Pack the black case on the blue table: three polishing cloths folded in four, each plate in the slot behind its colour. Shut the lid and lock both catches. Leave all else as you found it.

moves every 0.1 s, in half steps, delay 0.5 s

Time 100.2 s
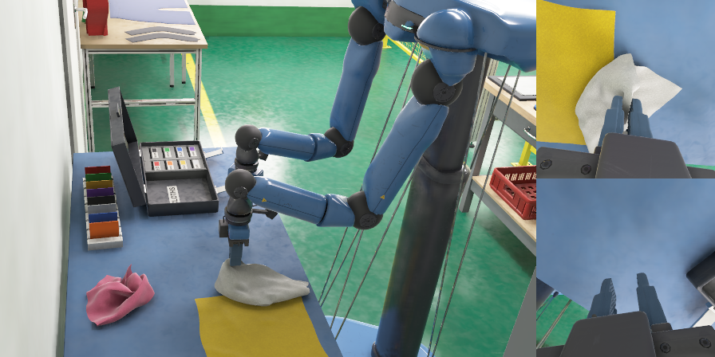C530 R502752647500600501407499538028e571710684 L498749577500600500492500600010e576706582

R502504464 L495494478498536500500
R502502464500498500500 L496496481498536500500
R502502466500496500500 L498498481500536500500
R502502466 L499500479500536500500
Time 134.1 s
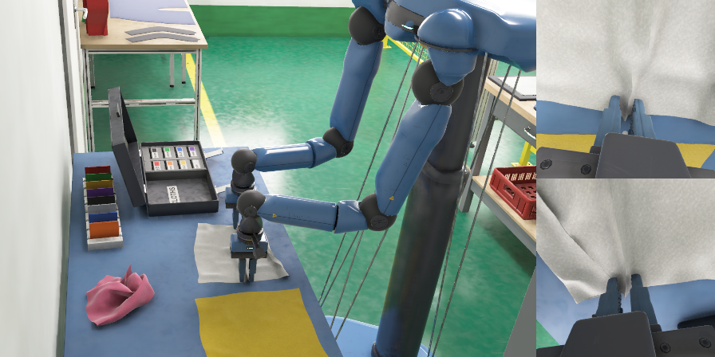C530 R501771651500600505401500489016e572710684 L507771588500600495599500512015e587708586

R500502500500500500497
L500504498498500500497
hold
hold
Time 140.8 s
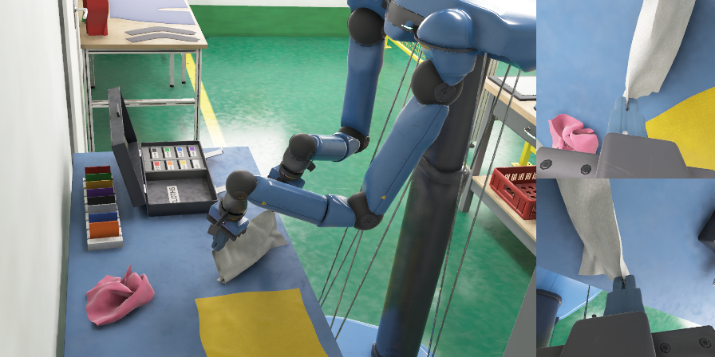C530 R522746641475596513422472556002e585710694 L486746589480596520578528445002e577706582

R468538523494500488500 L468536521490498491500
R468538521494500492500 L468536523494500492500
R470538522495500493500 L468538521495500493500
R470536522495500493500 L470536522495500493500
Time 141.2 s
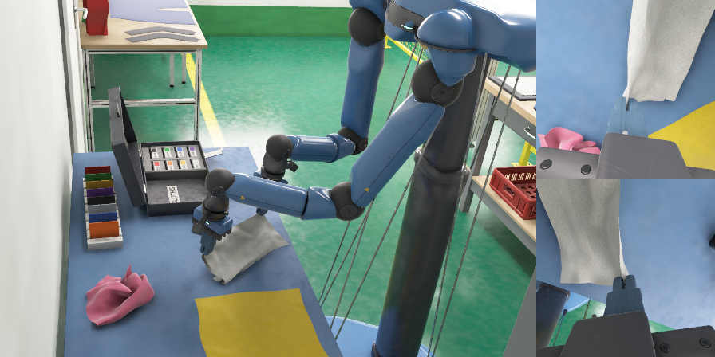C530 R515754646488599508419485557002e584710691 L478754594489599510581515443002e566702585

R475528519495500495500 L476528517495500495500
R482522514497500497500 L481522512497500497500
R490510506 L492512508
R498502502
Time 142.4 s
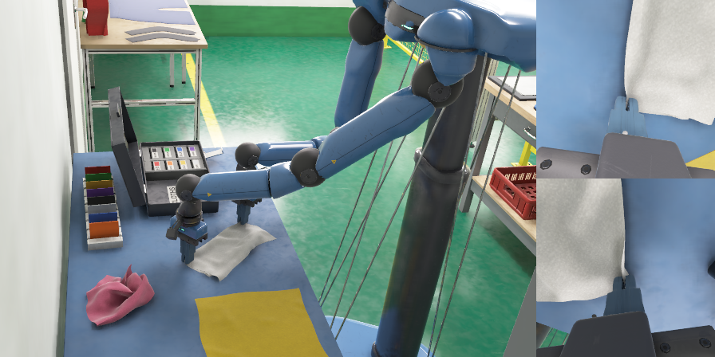C530 R503769654499600501418499558002e576710687 L466769602499600500582501443002e541683593

R526454483505498513500 L535456483510498510500
R524456485505498513500 L530456484512498511500
R525458487505496513500 L529456482512498511500
R524458485505496513500 L531456482510498510500
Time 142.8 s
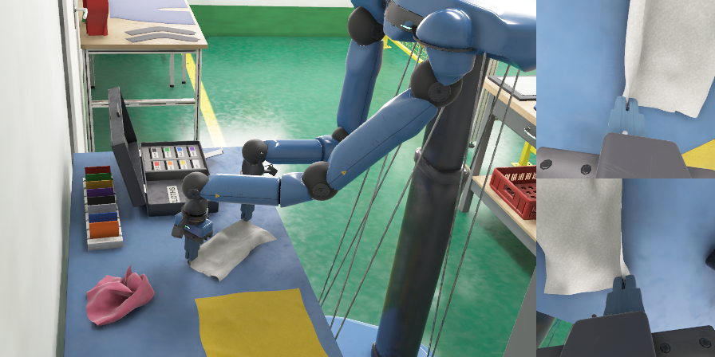C530 R506764653494600503418493557002e579710688 L469764600495600505582507444002e549691590

R526458485507496514500 L533456481510498510500
R526462483507496514500 L536462477512496511500
R527466482507494514500 L538468476512496511500
R527472482507492516500 L539472474511494513500
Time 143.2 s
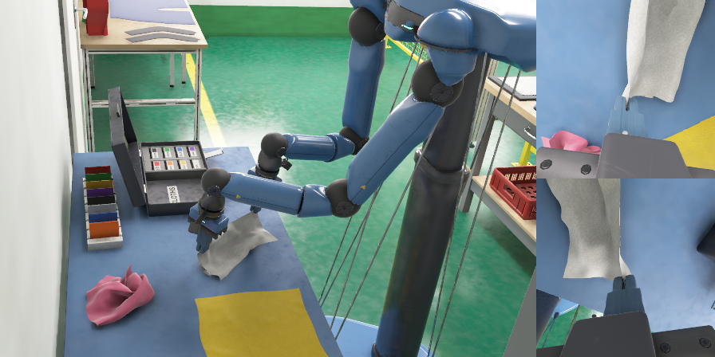C530 R512753649483598507418481554002e585710692 L477753596486598513582519446002e564700586

R527476482507492516500 L541474473511494513500
R527476480505492515500 L541476473511494513500
R527474480505490515500 L541476474511494515500
R527474480506490518500 L541476474511494515500
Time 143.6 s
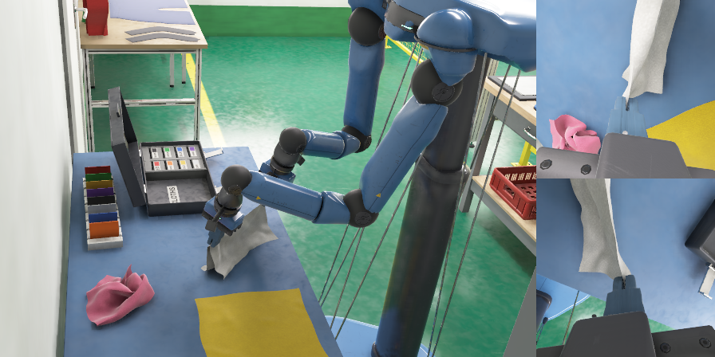C530 R518745646472595511419470550002e587710695 L484744591477595520581530450002e575705583

R527476482506492518500 L539476474509494514500
R522482485505494513500 L534480477508496512500
R515486487502494509500 L524486483506498508500
R506492493 L512494492503498505500
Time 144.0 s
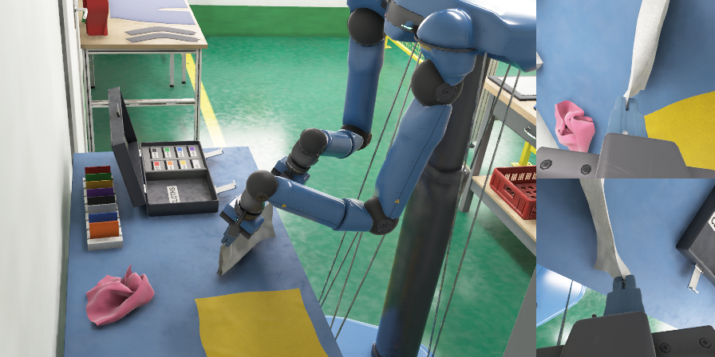C530 R524739641459590513421457543002e587710698 L494738585466590527580543457002e587709582

L502498498
R500500500 L500500500500500500500
hold
hold
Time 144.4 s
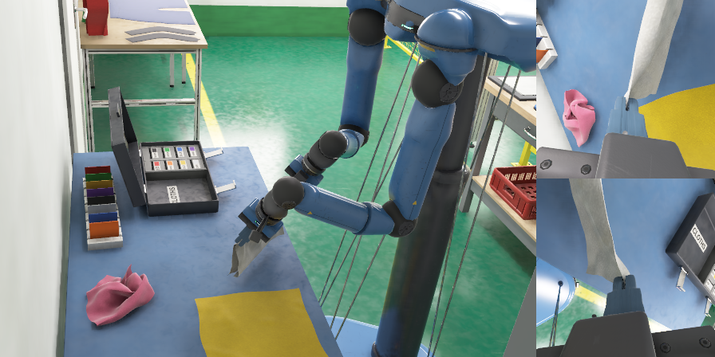C530 R529734637448584514424446537002e586710700 L502734580456584532576553463002e599710583

hold
hold
hold
hold
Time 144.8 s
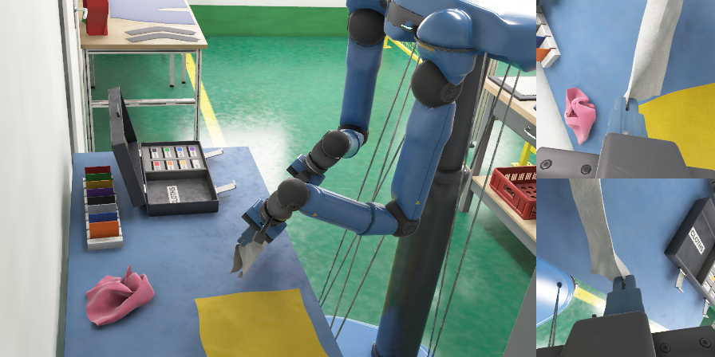C530 R530733637447584514424446536002e585710701 L503733579455583532576555464002e601710583

hold
hold
hold
hold
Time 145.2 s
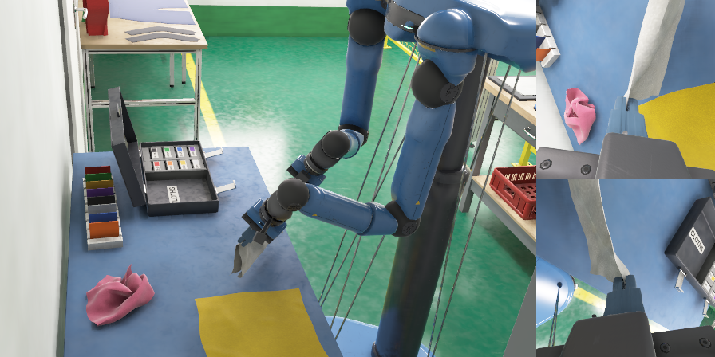C530 R530733637447584514424446536002e585710701 L503733579455583532576555464002e601710583

hold
hold
hold
hold
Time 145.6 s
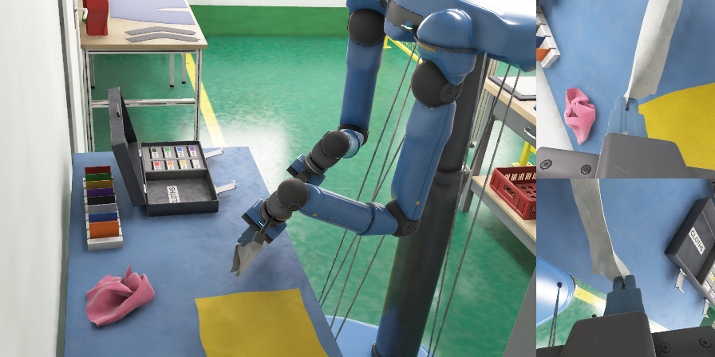C530 R530733637447584514424446536002e585710701 L503733579455583532576555464002e601710583

hold
hold
hold
R500512502500504498500 L495512503498502498500
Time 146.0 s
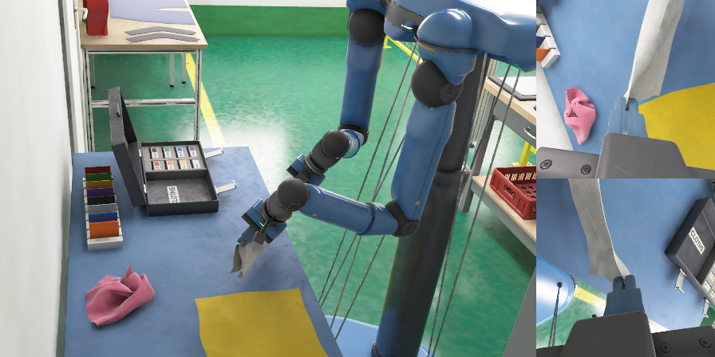C530 R530733637447584514424446536002e585710701 L503733579455583532576555464002e601710583

R498524502499506494500 L488524508495504495500
R492526506498508489500 L476526513494506490500
R487524511497510487500 L467522519492508490500
R480518514495512487500 L461518526492508490500
R478514517494512488500 L461514528492508490500
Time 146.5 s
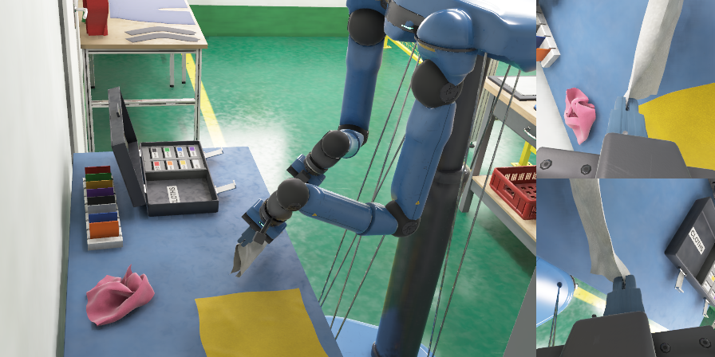C530 R530733637447584514424446536002e585710701 L503733579455583532576555464002e601710583

R477512519494510488500 L458510529492508490500
R477512519494510488500 L458510529492508490500
R473512518494508488500 L461514528492508490500
R468514521494506490500 L461516528492506490500
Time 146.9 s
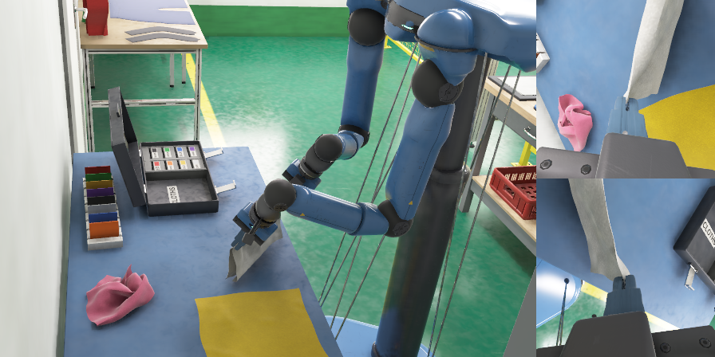C530 R528739638454587516423452541002e586710699 L498739582462587530577548458002e595710582

R468516523496504491500 L459516527492504492500
R468518523496504489500 L459516527492502492500
R468522523496504491500 L463522526491502494500
R468528523498504491500 L466528525491500496500
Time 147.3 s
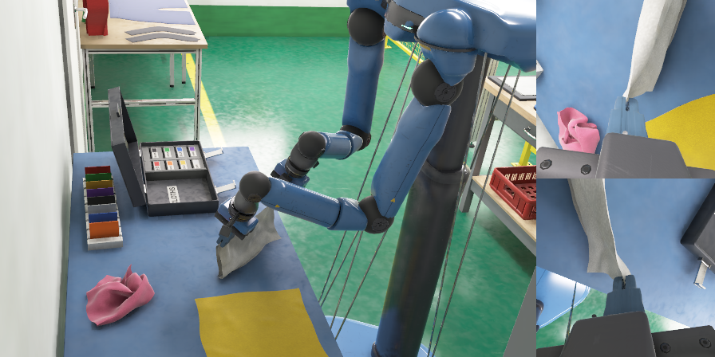C530 R523742642464592515422461550002e587710697 L488742589471592527578539451002e583708582

R468534521500502492500 L466532523491498496500
R468536521500502492500 L468534521492498498500
R468536523500502492500 L468536521492500498500
R468536521499500494500 L468538521492500498500
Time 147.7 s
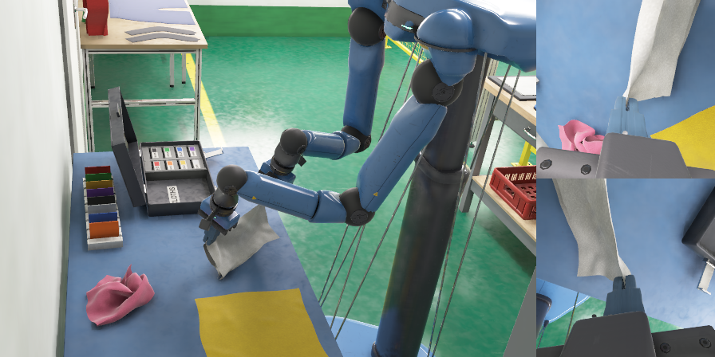C530 R516746647473595513421470554002e586710694 L479746595479595522579530446002e571704584

R470538522499500494500 L468536521495500497500
R470538522497500495500 L468538521497500497500
R470536522497500497500 L468538521497500497500
R470536522498500498500 L471536520497500497500
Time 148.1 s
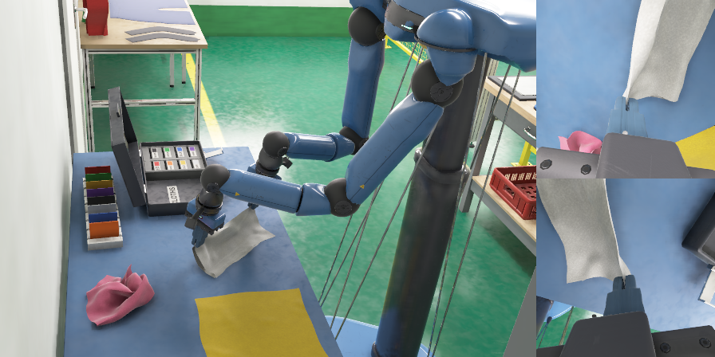C530 R508754653481597512421477556002e583710691 L471754601482597514580523444002e560698588

R476530517498500498500 L476528517498500498500
R483522512 L483520512
R490510508498500500500 L492510506
hold
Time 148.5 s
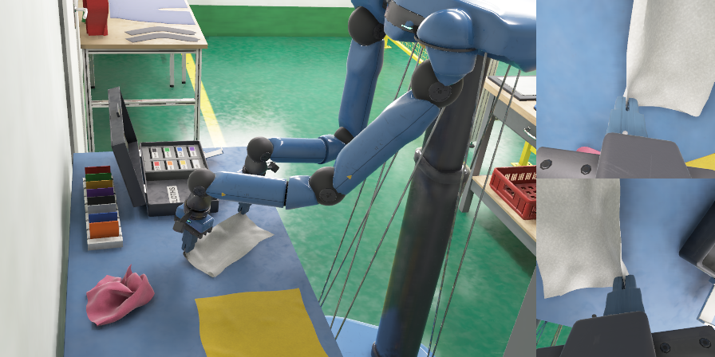C530 R502762657485598511420482557002e580710689 L464762605484598511580519443002e552693590

hold
R502500498
L500502500
hold
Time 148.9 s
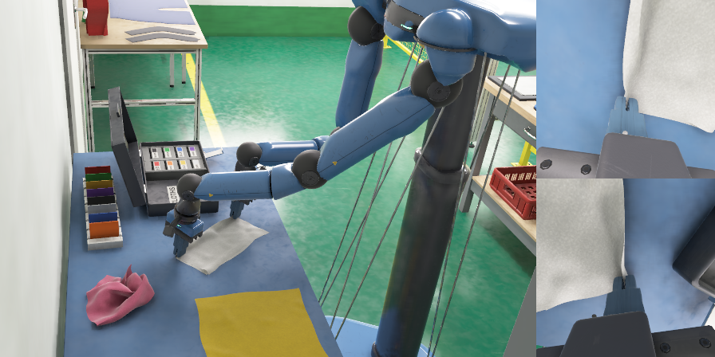C530 R496769661487599510419484557002e577710688 L459769609486599509580516443002e542684593

R500500500500500500540 L500502500498500498540
hold
hold
hold
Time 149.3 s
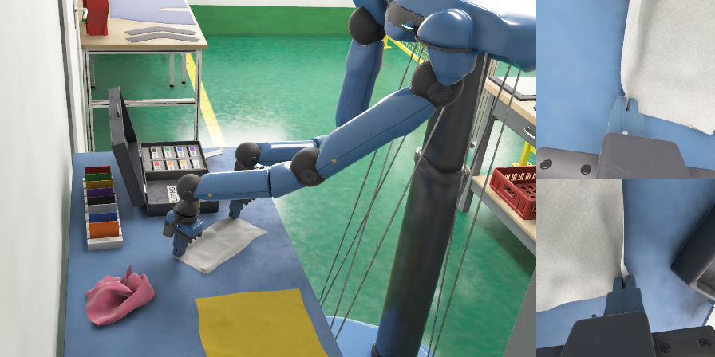C530 R496769662487599509419484557002e577710688 L459769609486599510580517443002e541684593

hold
hold
hold
L500498500
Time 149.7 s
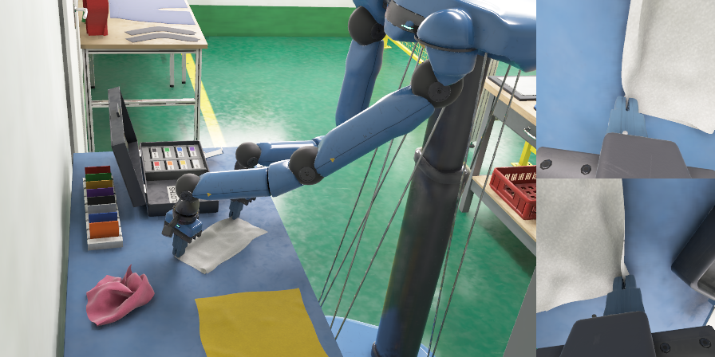C530 R496769662487599509419484557002e577710688 L459769609487599509581516443002e540683594

R500496502 L500494502
R495484503502500500500 L495484503502500502500
R493468505 L493470505
R498450500497500497500 L500452500497500495500
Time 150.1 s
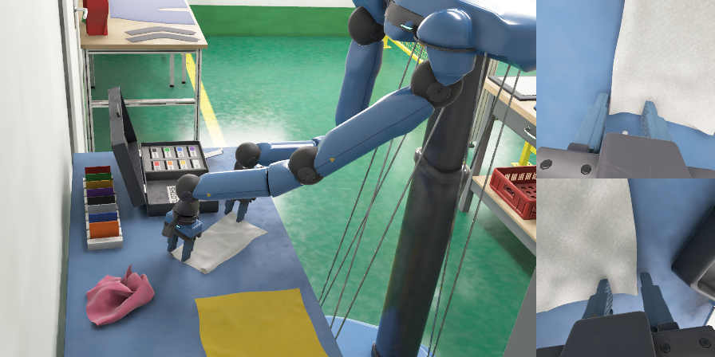C530 R496769662487599509419484557042e577710688 L459769609487599509581515443042e540683594

R503444497494498492500 L509444496494496490500
R497458493494488490500 L521456497496486491500
R490476490495478493500 L534474495499478494500
R483488486497470495500 L544490496501472494500
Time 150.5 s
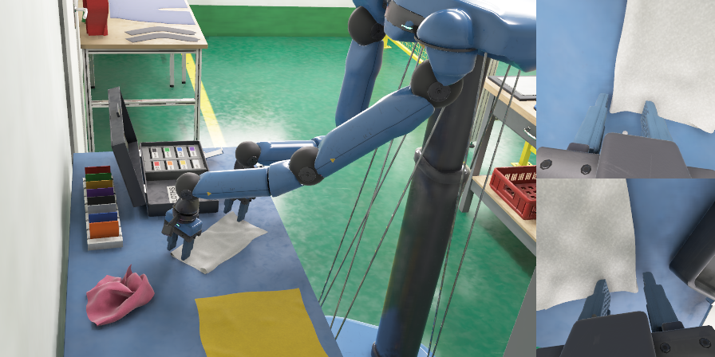C530 R495768662487599510419484557042e577710688 L458768610487599509580516443042e541683594

R478494487497466495500 L548496495501466494500
R478496487495466495500 L548498495501466494500
R478496487495466495500 L546498494502466492500
R478496487497466497500 L546496496504466493500
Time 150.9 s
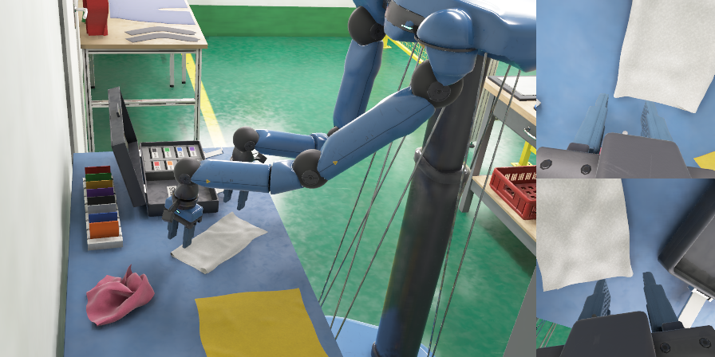C530 R494757661491600505415490552042e573710686 L461756609491599506585511449042e546688593

R478496489497466497500 L548496497503466495500
R478494487495466497500 L548498495501466494500
R478494487495466497500 L548498495501466494500
R480496487497466497500 L548496497501466494500
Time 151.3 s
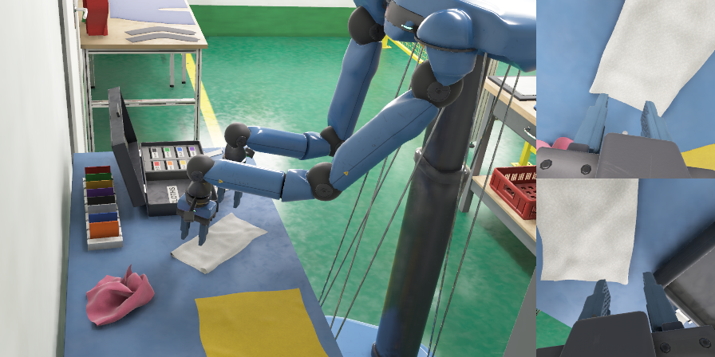C530 R490755658495600500404495529042e566709684 L472755608494600505596508471042e555695592

R480496487497464497500 L543496500501464494500
R486500480498464498500 L533502508501464496500
R491504475500466498500 L523506516500466498500
R494506472500466500500 L518506519500466498500
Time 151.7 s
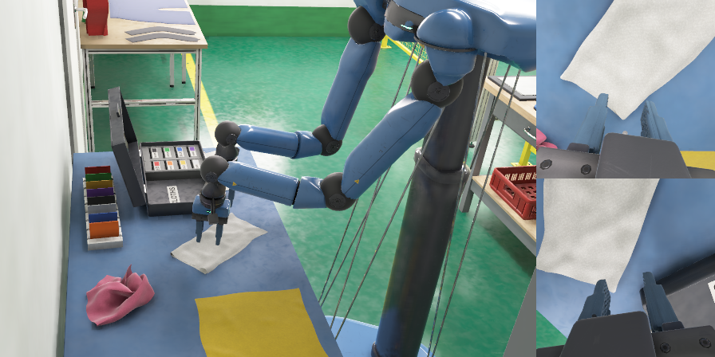C530 R485755655497600496400498506042e562708683 L481754607496600506600504495042e562699591

R494504472500466502500 L518504519500466498500
R496504472500466500500 L518506519500466500500
R494504472500466500500 L518506521500466500500
R495506470500464502500 L518506521500466500500
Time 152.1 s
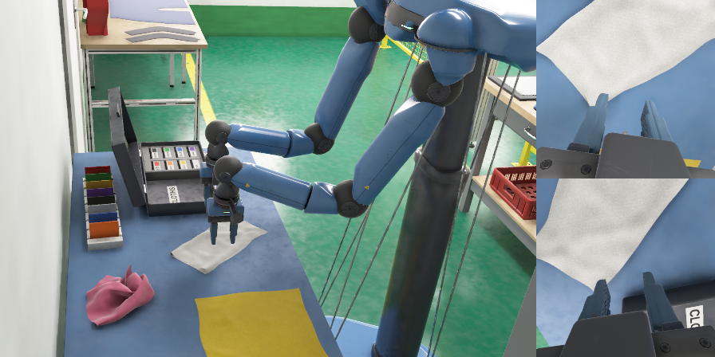C530 R481754652501600494402500478042e556706681 L490754607498600506597501522042e570703590

R494506472502464502500 L518506519500466500500
R494506472502466500500 L518506521500466500500
R496504472500468500500 L516506520500466498500
R495504478500472500500 L515504516498472498500
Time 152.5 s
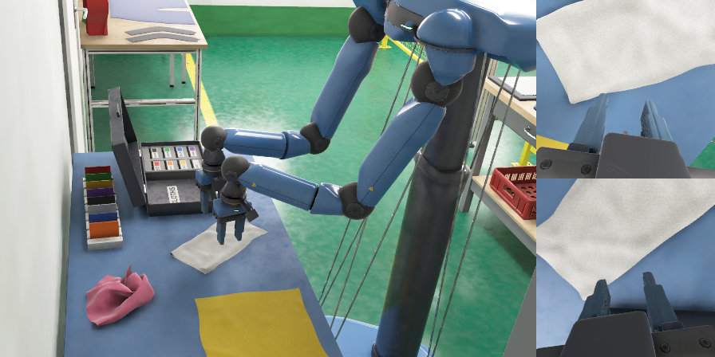C530 R480756645503600495413500450042e551704677 L495756612496600505586500550042e575705592

R497504485500480500500 L510502510498480500500
L505500505
R500498498500498500500 L502500502
R500498500
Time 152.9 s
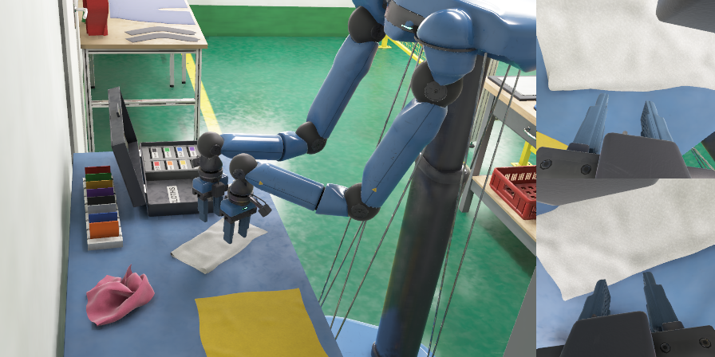C530 R479757639504600497428500431042e549703675 L498757616495600504572501569042e578706592

hold
R498504502500500502500 L498504502500498500500
R487522503502494502500 L492520508498494498500
R480538506503490503500 L487536513497490495500
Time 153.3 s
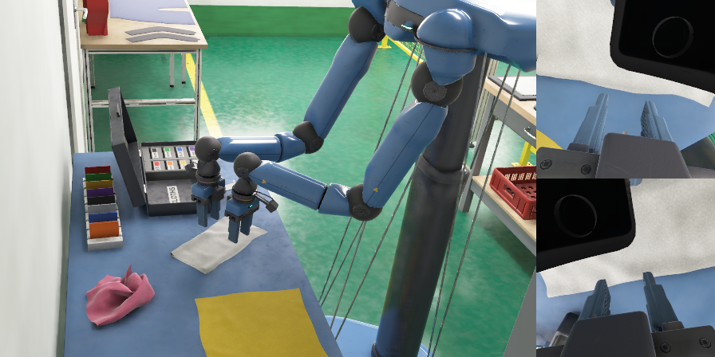C530 R478758636504600497439501421042e547702673 L500758619495600503560501580042e579706593

R485544505502494502500 L490544510
R495542503500498502500 L495542503
R500532500 L502534500
R502524500 L502524498
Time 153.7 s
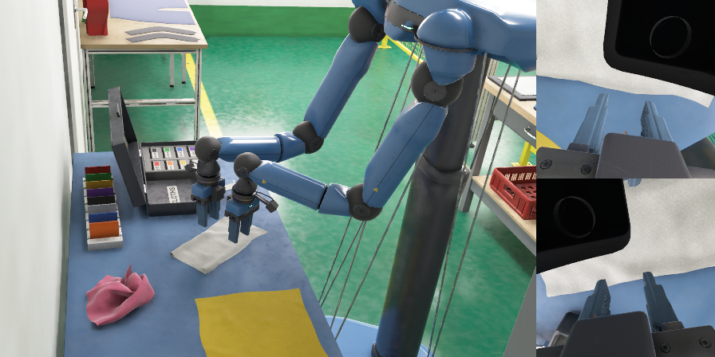C530 R478758636504600497440500420042e547702673 L500758619495600503560501580042e579706593

R502516500 L502516498
R500508500 L500508500
R500504500 L500504500
L500504500
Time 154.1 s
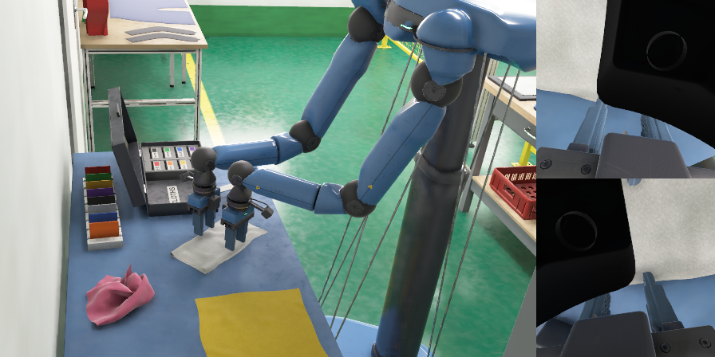C530 R475767637503600499443500418042e545701672 L498767621498600501556500583042e575705595

hold
hold
hold
R500502500500500500497 L500504500500500500497
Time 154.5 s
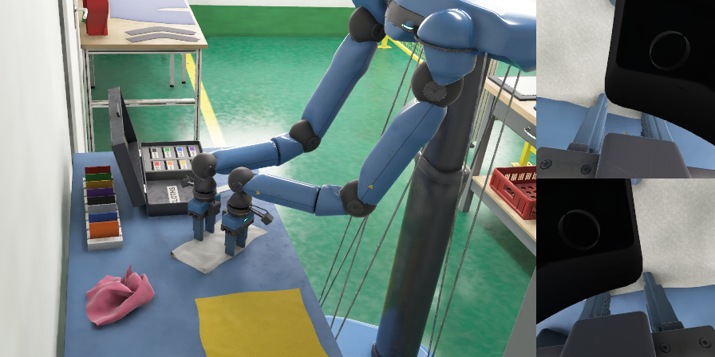C530 R475771637502600499443500418042e545701672 L498771621497600501556500583042e575705595

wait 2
R500504500500500500497 L500504500500498500508
L500504500500498500497
R500502500500500500497 L502504500500500500500
hold
R500504500500500498497 L500504500500500500508
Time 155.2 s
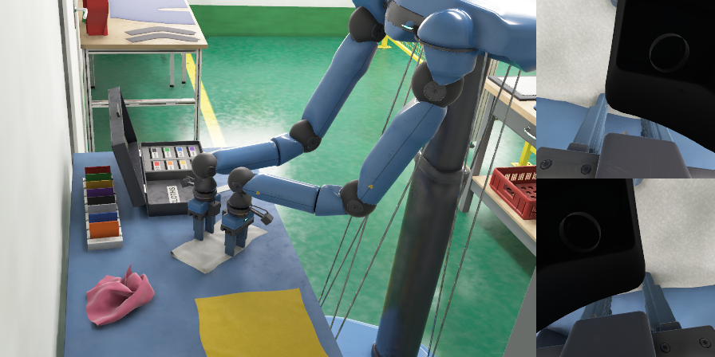C530 R475771637502600499443500417039e545701672 L498771621497600501556500583042e575705595

hold
R502502500500500500497 L500504498500500500497
hold
R500504500500500500497
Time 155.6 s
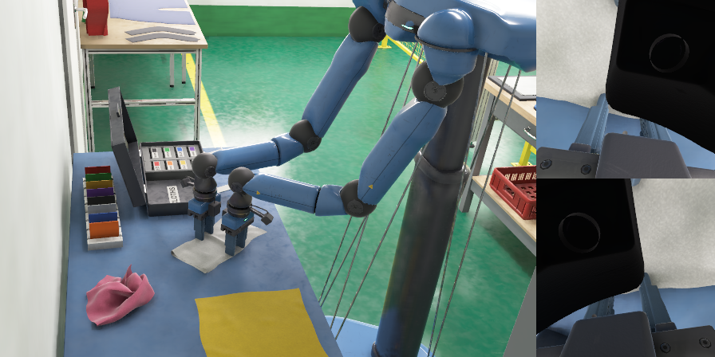C530 R475771637502600499444500417034e545701672 L498771621497600502556500583040e575705595

hold
R500502502500500500497
L502504500498500500497
R500504500500500498497
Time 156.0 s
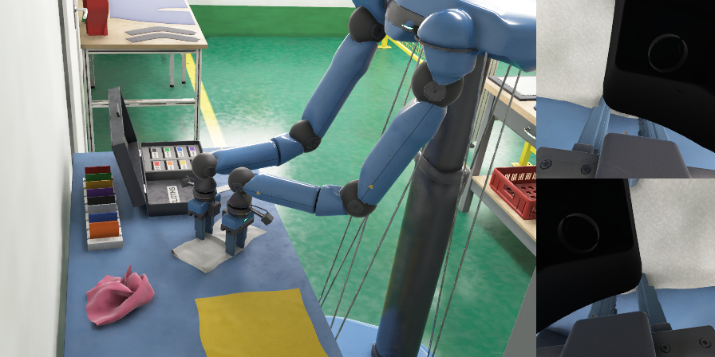C530 R475771637502600499444500417028e545701672 L498771621497600502556500583038e575705594

L500504498500500498497
R502502500500500500497
L500504498500500500497
R500504500500500500497
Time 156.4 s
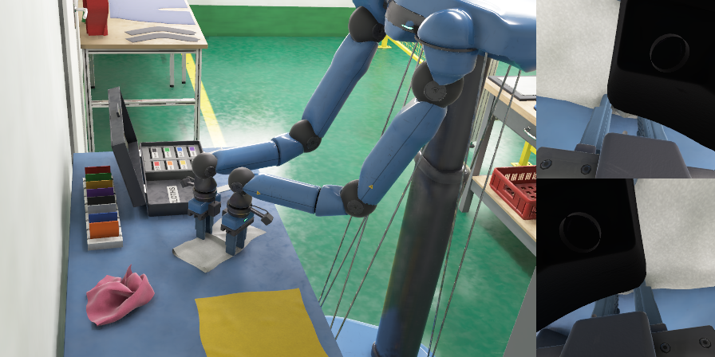C530 R475771637502600499444500417022e545701672 L498771621497600502556500583030e575705594

L502504500500500500497
R502502500500500500497
L500504498500500500497
R500504502500500498497
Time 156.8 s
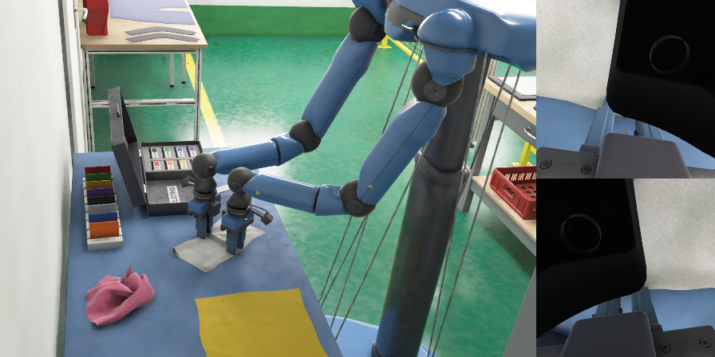C530 R475771637502600499444500417017e545701672 L498771621498600502556500583025e575705595

L502504498498500500497
hold
L502504500500500498497
hold
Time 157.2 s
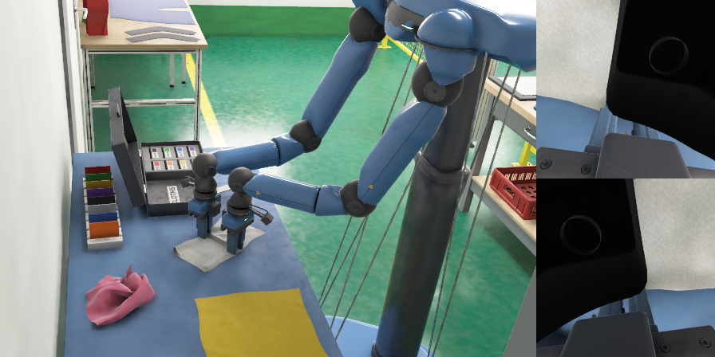C530 R475771637502600498444500417012e545701672 L498771621497600502556500583019e575705594

R500504500502500500496 L500504498500500500497
R500504500502500500508
R500504500500500500497 L500504498500500500497
hold
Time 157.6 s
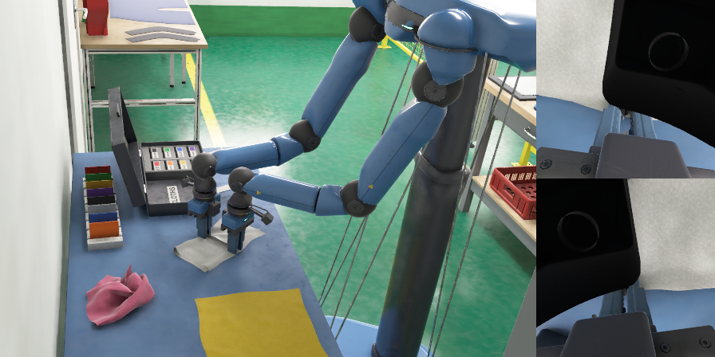C530 R475771637502600498444500417010e545701672 L498771621497600501556501583013e575705595

L500504500498500500497
hold
R500504502
hold
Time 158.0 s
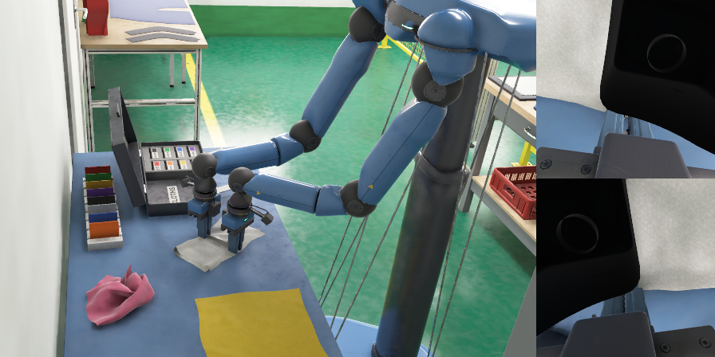C530 R475771637502600499444500417007e545701672 L498771621497600502556500583006e575705594

hold
L502504498500500498508
hold
L500504498500500500500
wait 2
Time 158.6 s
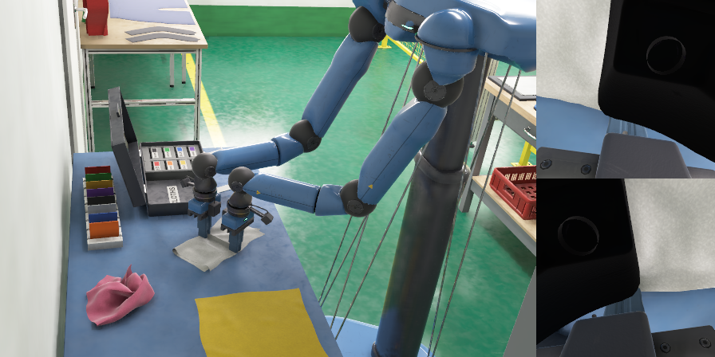C530 R475771637502600499444500417002e545701672 L498771621497600501556501583002e575705595

hold
hold
hold
hold
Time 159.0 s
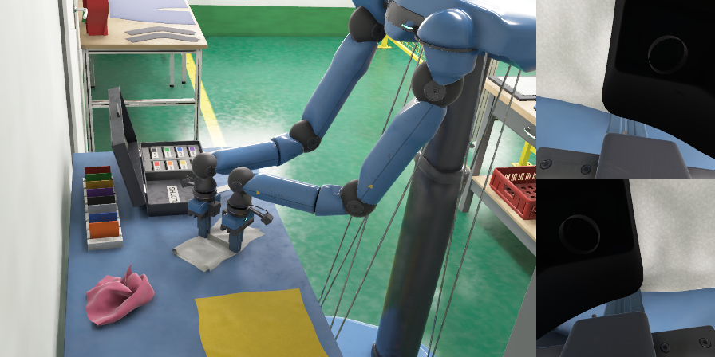C530 R475771637502600499444500417002e545701672 L498771621497600501556500583002e575705595

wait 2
R500504500500500500497 L500504498500500500505
R500502500
R500498502 L502498498
R500490502500500498505 L502490498
R500478500 L500480500
R500470500 L500472500
R500466500 L502466500
R500464500 L502464500502500500500
R500466500498500498500 L500466500
R500470500 L500470500500500502500
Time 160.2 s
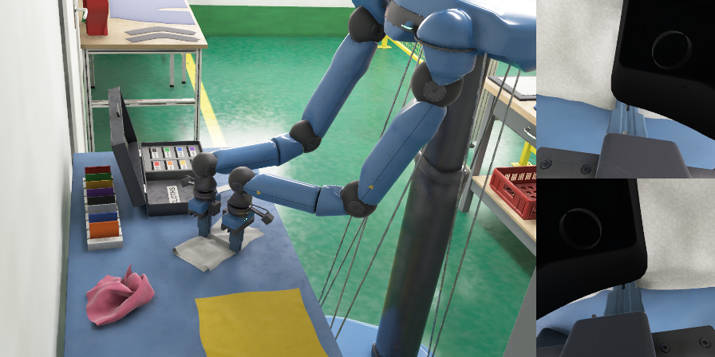C530 R475770637503600498444500417002e545701672 L498770621497600501556500583002e576705594

R500478500 L500478500
R500486500 L500486500500500500500
hold
hold
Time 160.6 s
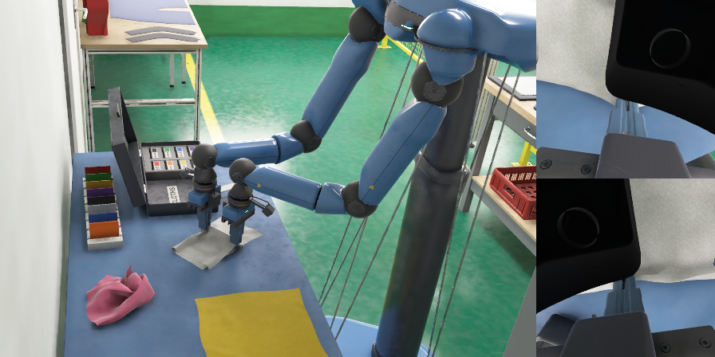C530 R475763637502600498444500417002e545701672 L498763621497600502556500583002e576705594

hold
L500500500500500500540
L502500500500500500540
L502500500500500500540
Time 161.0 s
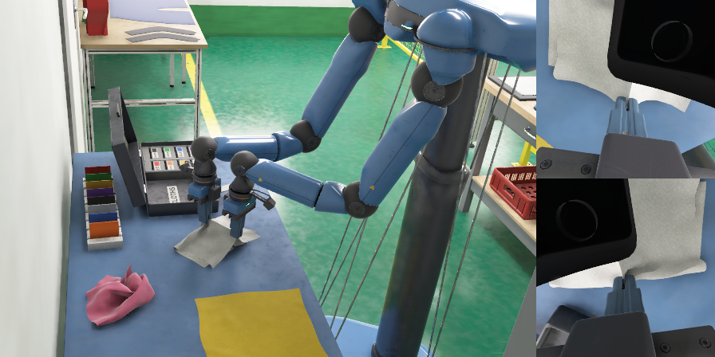C530 R475758637504600498444500417002e545701672 L498758621496600502556501583002e576705594

L500500500500500500540
L500498500500500500532
hold
hold
L500502500
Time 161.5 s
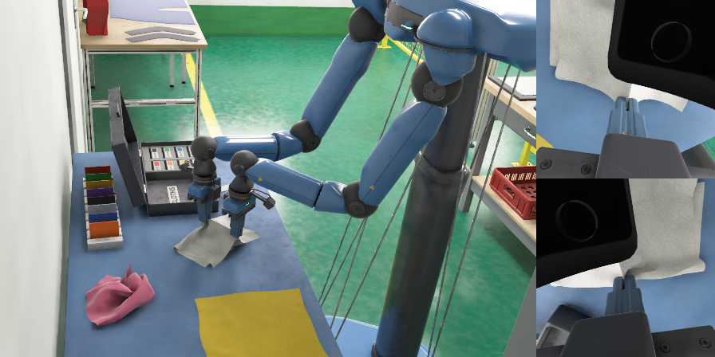C530 R475758637504600498444500417002e545701672 L498758621496600502556500583005e576705594

L500504500
L500508500
L500512500
L500518500
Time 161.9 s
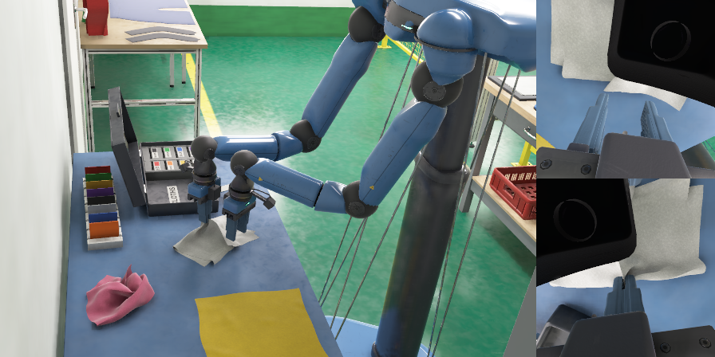C530 R475758637504600498444500417002e545701672 L498758621496600502556500583043e576705594

L500520500
L502516498
L500510500
L500506500
